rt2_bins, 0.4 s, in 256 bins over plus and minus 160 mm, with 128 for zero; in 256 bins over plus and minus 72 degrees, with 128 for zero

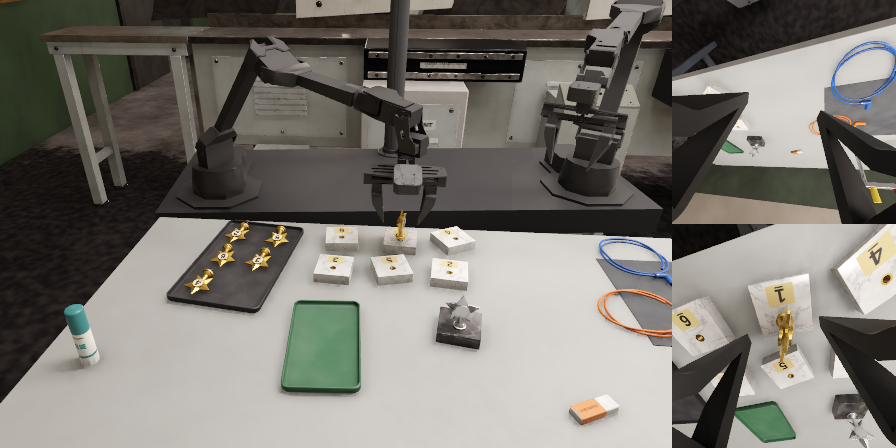R 368 -49 69, 1 -1 -100, 10 100 -1, 66. L 302 287 159, 30 -22 -93, 58 81 0, 66. Camera 1206 -180 526, -87 0 -49, 1 100 0

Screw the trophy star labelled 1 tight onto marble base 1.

0 128 128 128 128 129 209 1 128 128 128 128 128 128 0
